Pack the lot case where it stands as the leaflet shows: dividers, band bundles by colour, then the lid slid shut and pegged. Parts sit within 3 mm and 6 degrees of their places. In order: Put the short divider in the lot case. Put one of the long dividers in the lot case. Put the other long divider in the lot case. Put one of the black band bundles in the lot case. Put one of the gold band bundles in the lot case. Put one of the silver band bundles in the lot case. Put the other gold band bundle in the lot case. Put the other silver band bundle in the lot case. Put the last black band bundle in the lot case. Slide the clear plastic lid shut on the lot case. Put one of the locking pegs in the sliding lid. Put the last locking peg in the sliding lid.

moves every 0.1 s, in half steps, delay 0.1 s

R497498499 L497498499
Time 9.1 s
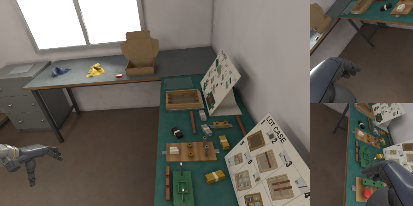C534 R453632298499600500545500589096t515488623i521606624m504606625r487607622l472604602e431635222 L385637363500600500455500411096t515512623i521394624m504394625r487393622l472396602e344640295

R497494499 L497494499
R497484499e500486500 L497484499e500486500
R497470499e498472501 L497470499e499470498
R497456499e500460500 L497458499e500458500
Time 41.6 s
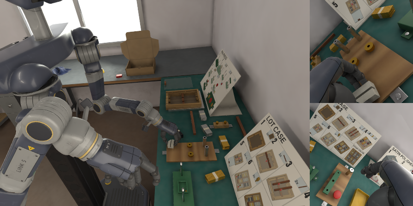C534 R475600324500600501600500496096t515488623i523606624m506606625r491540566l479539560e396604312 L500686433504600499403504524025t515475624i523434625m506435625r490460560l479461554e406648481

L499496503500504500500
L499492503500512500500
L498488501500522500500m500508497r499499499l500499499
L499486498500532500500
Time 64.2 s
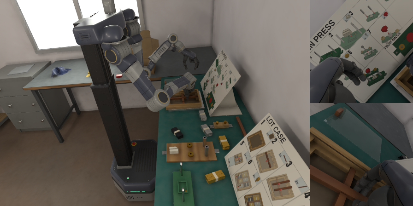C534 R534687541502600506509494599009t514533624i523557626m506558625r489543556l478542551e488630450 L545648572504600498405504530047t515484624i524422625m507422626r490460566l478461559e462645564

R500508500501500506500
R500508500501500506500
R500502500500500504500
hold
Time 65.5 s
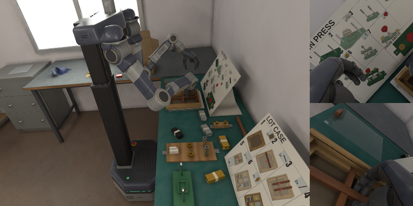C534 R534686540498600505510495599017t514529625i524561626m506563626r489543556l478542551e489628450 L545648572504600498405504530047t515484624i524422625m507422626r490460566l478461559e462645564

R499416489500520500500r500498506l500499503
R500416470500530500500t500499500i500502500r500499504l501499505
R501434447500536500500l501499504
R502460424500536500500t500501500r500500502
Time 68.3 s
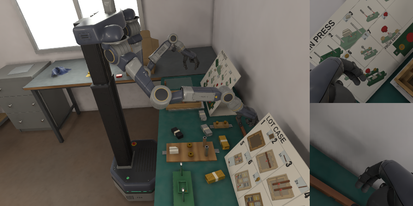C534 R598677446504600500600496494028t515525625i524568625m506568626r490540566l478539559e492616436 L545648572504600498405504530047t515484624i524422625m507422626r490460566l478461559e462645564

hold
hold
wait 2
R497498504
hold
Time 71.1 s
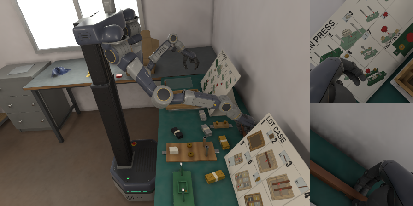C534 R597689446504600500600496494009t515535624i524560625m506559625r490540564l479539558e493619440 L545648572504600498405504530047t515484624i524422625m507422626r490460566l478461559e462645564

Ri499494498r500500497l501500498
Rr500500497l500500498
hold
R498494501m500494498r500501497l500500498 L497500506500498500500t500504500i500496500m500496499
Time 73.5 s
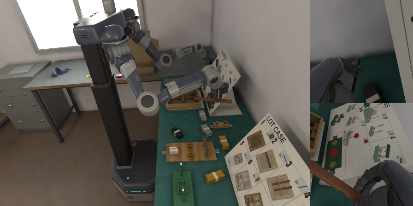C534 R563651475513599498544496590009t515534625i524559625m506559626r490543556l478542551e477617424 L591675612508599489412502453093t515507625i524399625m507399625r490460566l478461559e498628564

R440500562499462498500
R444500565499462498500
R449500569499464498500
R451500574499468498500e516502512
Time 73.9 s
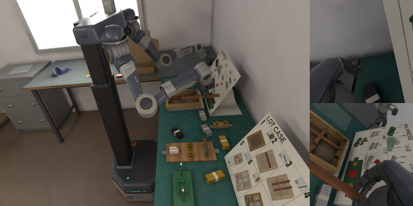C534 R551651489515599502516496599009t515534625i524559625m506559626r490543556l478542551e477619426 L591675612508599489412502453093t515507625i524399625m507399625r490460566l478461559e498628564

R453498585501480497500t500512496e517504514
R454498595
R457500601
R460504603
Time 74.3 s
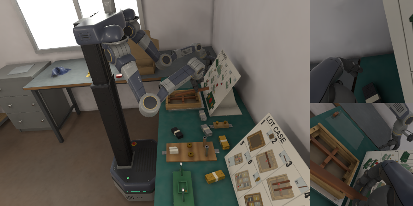C534 R541651508516599503504496600009t515535625i524559625m506559626r490543556l478542551e481621431 L591675612508599489412502453093t515507625i524399625m507399625r490460566l478461559e498628564

R465526594
R470550580e513520536
R480572552
R492580523
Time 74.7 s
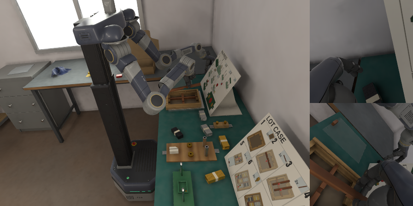C534 R534659527516599503504496600009t515535624i524559625m506559626r490543556l478542551e483626438 L591675612508599489412502453093t515507625i524399625m507399625r490460566l478461559e498628564

R496568505
R497546499
R497522499
hold
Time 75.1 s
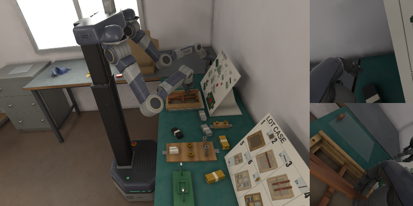C534 R533672528516599503504496600009t515535624i524559625m506559626r490543556l478542551e479630441 L591675612508599489412502453093t515507625i524399625m507399625r490460566l478461559e498628564

R499500498
hold
R497500499 L497502499
R496510500501498497500 L497526499
R496520500500498496500 L496550502
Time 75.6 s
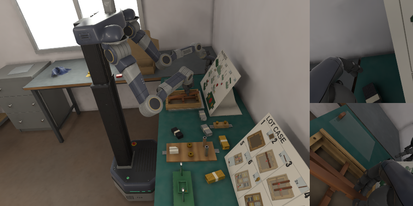C534 R534673528517599504504496600009t515535624i524559625m506559626r490543556l478542551e478631441 L591676612508599489412502453093t515507625i524399625m507399625r490460566l478461559e497629565

R496522500 L496556502
R497520499 L497546499
R497518499 L497526499
R497516499
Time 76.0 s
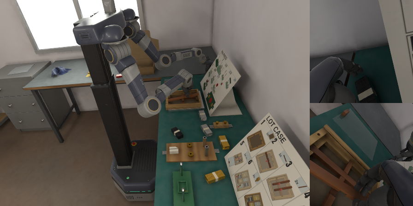C534 R533677528518598504503496600009t515535624i524559625m506559626r490543556l478542551e476632441 L591687612508599489412502453093t515507625i524399625m507399625r490460566l478461559e496630567

R497518499
R496522500 L497498499
R496518500501500502500
R497510499501500506500
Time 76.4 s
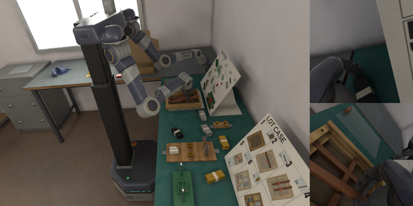C534 R533682528518598504503496600009t515535624i524559625m506559626r490543556l478542551e475633442 L591687612508599489412502453093t515507625i524399625m507399625r490460566l478461559e496630567

R499510498500500509500
R500510500501500511500
R500510500501500511500e520490503
R500510500500500509500
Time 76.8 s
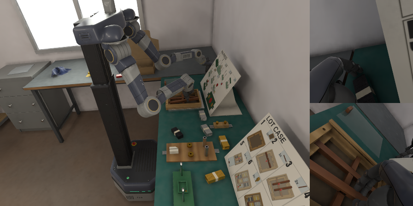C534 R533684528511599504504495600009t514535624i524559625m506559626r490543556l478542551e478632443 L591687612508599489412502453093t515507625i524399625m507399625r490460566l478461559e496630567

R500510500500500509500
R500508500500500509500
R500504500
hold
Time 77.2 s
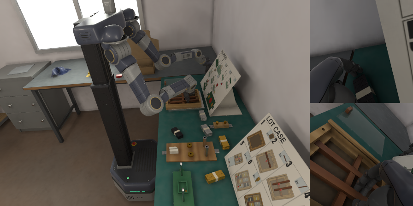C534 R533687528504600504504495600009t514534624i524559625m506559626r490543556l478542551e480631444 L591687612508599489412502453093t515507625i524399625m507399625r490460566l478461559e496630567

R498498501500500500500
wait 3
R497500499
Rt502513496i499494498
R499500498
hold
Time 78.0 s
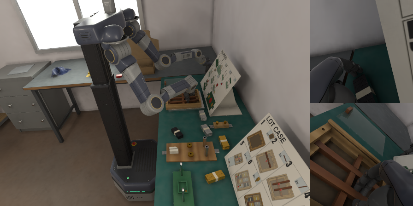C534 R533687528504600504504495600009t515534625i524559625m506559626r490543556l478542551e480631444 L591687612508599489412502453093t515507625i524399625m507399625r490460566l478461559e496630567

hold
hold
R499504498500500504500t502518494i498491497m500491496 Lt500496500i500505500m500505500
R500508500500500509500t502520492i498490496m500490495
R500506500t502520492 Li500504500m500505500
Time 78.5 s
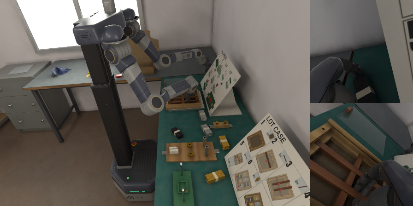C534 R533688528501600504504495600009t515535624i523559625m507559625r490543556l478542551e481631445 L591687612508599489412502453085t515503625i524404626m507403625r490460566l478461559e496630567

Lt500497500i500504500m500505500
R497502499501500502500 Lt500496500i500504500m500505500
Li500504500m500505500
Lt500497500i500499500m499500500
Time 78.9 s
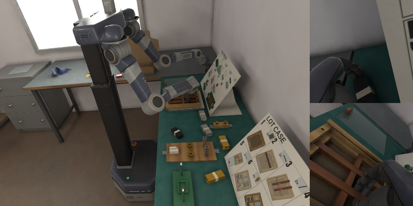C534 R533688528499600505504495600008t515535624i523559625m507558625r490543556l478542551e482631445 L591687612508599489412502453077t515500625i524407626m507407625r490460566l478461559e496630567

Lt500501500i500499500m500501500
Lt500493501i500504500m500504500r500500499l500500499
Lt501485501i499508501m500509500r500500497l500500497
L497498499t501479500i499510500m500511499l501500497
Lr500500497
Li500510500r500500497l501499498
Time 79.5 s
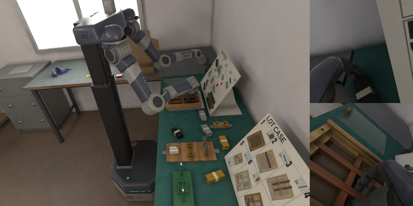C534 R533688528499600505504495600008t515535624i523559625m507558625r490543556l478542551e482631445 L591687612508599489412502453074t515497625i524408625m507408625r490460562l479461556e496630567

Ll501499498
Lr500500497l500500498
Rt501510497i499495499m499495498 Lm499511499l500500498
Rt500501500i500499500m500499500 Lr500499497l500500498
R497500499t500499500i500501500m500501500
Rt500498500i500503500m500503500 Ll500499498
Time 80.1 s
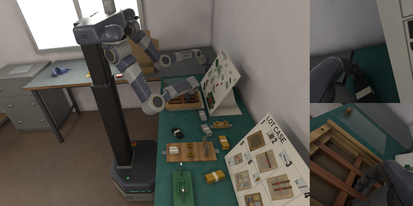C534 R533688528499600505504495600011t515534625i524559625m507559626r490543556l478542551e482631445 L591687612508599489412502453074t515497625i524408625m506408625r490460558l479460553e496630567

R497486499t500497500i500504500m500504500
R497462499t500492500i500508500m500508500r500499502l500499501 Lr499499499
R499446498499510498500t500485500i500515500m500515500r501496504l501497503
R499444498499524498500t500479500i500521500m500520500r500499505l500499504
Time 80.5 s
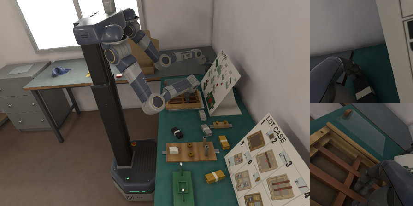C534 R533683528499600505505495600024t515528625i524566625m507566626r490542557l478541552e482630443 L591687612508599489412502453074t515497625i524409625m506409625r490459557l478459551e496630567

R498448496500534500500t500475500i500525500m500525500r500499503l501499503e484500484 L497484499t500481500r500498499
R500454491500538500500t500475500i500525500m500524500r500501504l500501504e482502484 L497460499
R503460485500538500500i500515500 L494430497499502498500
R503466480500538500500m499508499r500501503l500500503 L483406493498508496500e504490482
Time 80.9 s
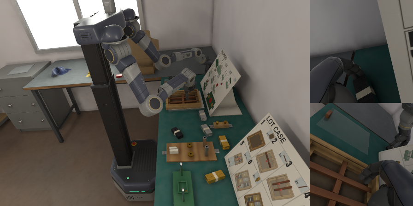C534 R534672527501600504530495595086t514497625i524599626m507597626r490541562l478540556e477631440 L590682612508599489412502453074t515498625i524409625m506409625r490457556l478459551e496630565

R505472475500538500500r500500502 L462410484498514496500e488502477
R506478469500538500500 L433434473498516496500e461522478
R510484463498538501500r500499501 L412464464496514497500e432540480
R511488458498538501500r500499501l501500501 L403484459496512497500e414546488
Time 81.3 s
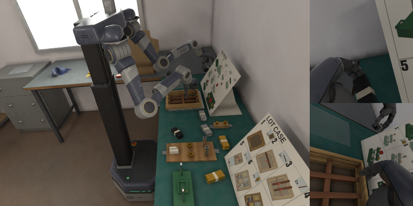C534 R536667521502600504556496583093t515493624i524601626m506601625r490541565l478540559e470634440 L580666607510599487408504462074t515498625i524409625m506409625r490457556l478459551e487635560

R512494455500538500500 L402496453496512497500e402546499
R514498451499538498500l501499501 L407500446496512497500e391544513
R515500448497538499500 L416500434497514499500e386540532
R515500448498538501500 L427500424497514499500e386532557
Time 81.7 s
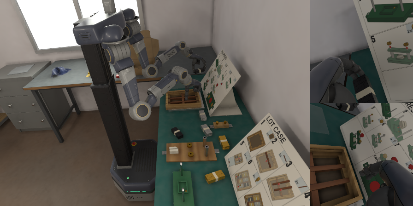C534 R540666510503600503578496563093t515493625i524601626m506601625r490540566l479539560e462637441 L560665595511598484405506470074t514498625i524409625m506409625r490457556l478459551e463645563

R514498449500538500500 L440498414496514497500e397524579
R514500449500538500500 L454498407496512497500
R515500448498538501500 L464498401496512497500
R516498450498538501500 L472498397495512498500
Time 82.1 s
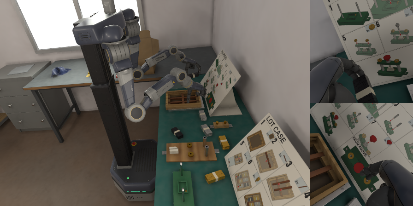C534 R543666499503600502593496538093t515493625i524601626m506601625r490540566l479539560e457640445 L549665576511598482402508479074t514498625i524409625m506409625r490457556l478459551e445648582

R516500450499536498500 L473498396495512498500
R515500448499536498500 L473498396496512497500
R514498447500538500500 L473498396497512499500
R514498449500538500500 L476498397497512499500
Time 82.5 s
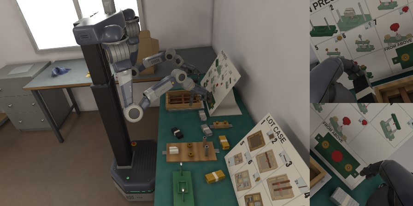C534 R547666488503600501599497510093t515493625i524601626m506601625r490540566l479539560e455642448 L544665553511597478401509488074t514498625i524409625m506409625r490457556l478459551e444648587

R514500451498538501500 L476500397496512497500t502481500i499509501l500499500
R516500450498538501500e516496496 L475506400496514497500
R515498448500538500500e519494492 L477524412496514497500
R515498448500538500500e519494494 L483546432495514496500
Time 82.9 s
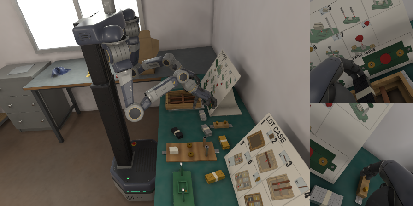C534 R551666476503600500598497481093t515493625i524601626m506601625r490540566l479539560e457642448 L539667530510596475401510497074t515498625i523409626m506409625r490457556l478458551e446648584

R514498451497538499500e522494495 L489556458496510497500
R514498451497538499500 L493550483497506499500
R514498451500538500500 L496532497
R516498450500538500500
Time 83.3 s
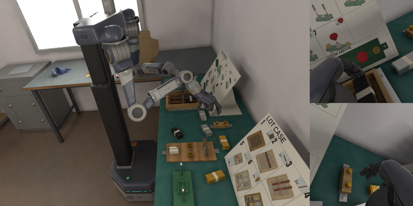C534 R555666465503600499589497454093t515493625i524601626m506601625r490540566l479539560e462641448 L537678522510596473401511504074t515498625i523409626m506409625r490457556l478458551e446648586

R516498450500538500500
R514498451500538500500
R514498451500538500500
R514498451500536500500e535480488
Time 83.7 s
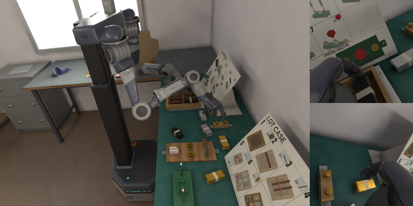C534 R559666454502600499571498430093t515493625i524601626m506601625r490540566l479539560e469638446 L537679522510596472401511504074t515498625i523409626m506409625r490457556l478458551e445648587

R515498448500536500500e536478487
R515498448500538500500e538480491 Lt500481499m501510499
R514498451500538500500
R514498454500538500500
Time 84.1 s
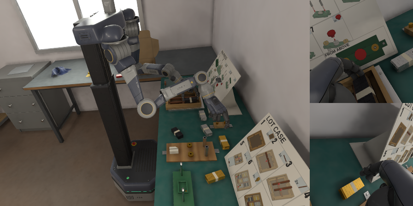C534 R563666443501600499549498413093t515493625i524601626m506601625r490540566l479539560e476634444 L537679522510596472401511504074t515498625i523409626m506409625r490457556l478458551e445648587

R513504457498538501500
R511510462498538501500
R509518470499536498500
R505524479499536498500
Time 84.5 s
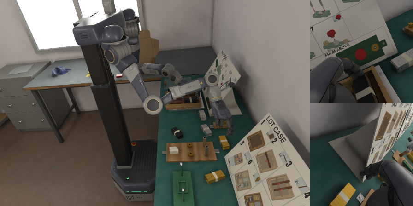C534 R566668433500600498522498402093t515493625i524601626m506601625r490540566l479539560e484630445 L537679522510596472401511503074t514498625i524409626m507409625r490457556l478458551e445648587

R501528488500530500500
R500528496500518500500
R499520498500508500500
R498508501
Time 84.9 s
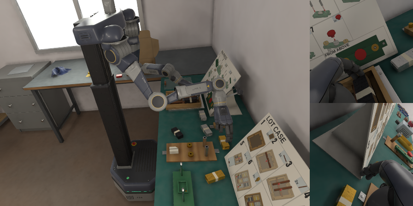C534 R567674431500600498503498400093t515493625i524601626m506601625r490540566l479539560e488628448 L537679522510596472401511503074t514498625i524409626m507409625r490457556l478458551e445648587

R498500501
hold
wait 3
R497496504 L499498503t502480500m499510499
hold
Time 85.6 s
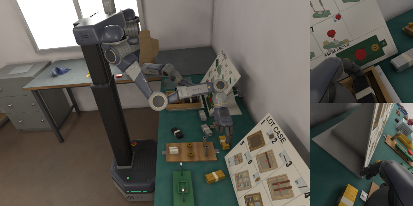C534 R567675431500600498503498400093t515493625i524601626m506601625r490540566l479539560e488628448 L538679522510596472401511504074t514498625i524409626m507409625r490457556l478458551e445648587

hold
hold
R496514502 L496500500
R496532502 L495504498503498501500
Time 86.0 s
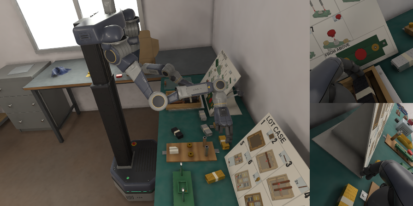C534 R567676431500600498503498400093t515493625i524601626m506601625r490540566l479539560e488629448 L537680522510596472401511503074t515498625i523409626m506409625r490457556l478458551e445648587

R497542504 L495506498
R499544503 L497504499500500500500
R498538501e501498502 L498502505
R496528502 L498500508
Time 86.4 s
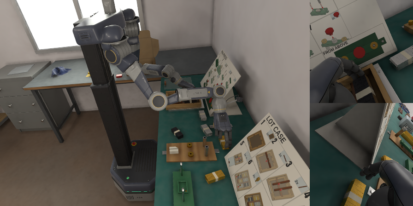C534 R567686431500600498503498400093t515493625i524601626m506601625r490540566l479539560e488629450 L537681522509596473401511503074t515498625i523409626m506409625r490457556l478458551e446648587

R498512501 L497500504506500499500
L496502497513498500500
L496504493518498499500
L495506491518498499500
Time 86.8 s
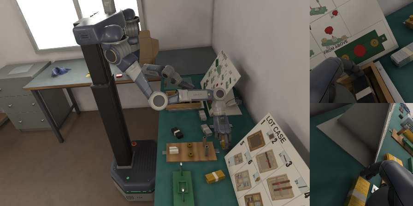C534 R567687431500600498503498400093t515493625i524601626m506601625r490540566l479539560e488629450 L537682522510598482401510503074t515498625i523409626m506409625r490457556l478458551e446648584

L494502494511500499500
R496498502
L496498502502500499500
hold
